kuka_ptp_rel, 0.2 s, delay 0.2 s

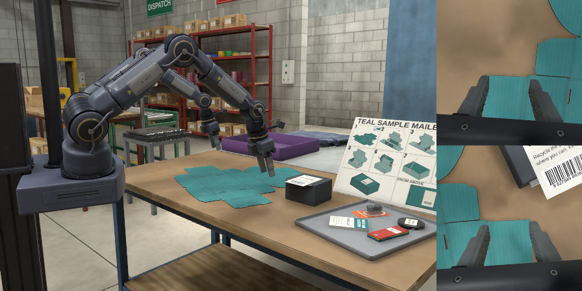R joints -8 55 -16 73 -11 38 6, 644 -211 104, 26 0 -97, 0 -100 0, 49. L joints 7 53 -1 71 -25 41 6, 645 280 105, 26 0 -97, 0 -100 0, 50. Torso joints 564. Base. Camera 22 -1326 443, 36 91 -19, 93 -37 -2

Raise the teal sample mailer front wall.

R: PTP_REL {A1 1.42, A2 4.14, A3 0.41, A4 -2.81, A5 0.15, A6 -1.56, A7 -0.36}
L: PTP_REL {A1 0.92, A2 3.99, A3 -0.25, A4 -2.53, A5 -0.05, A6 -1.77, A7 -0.37}
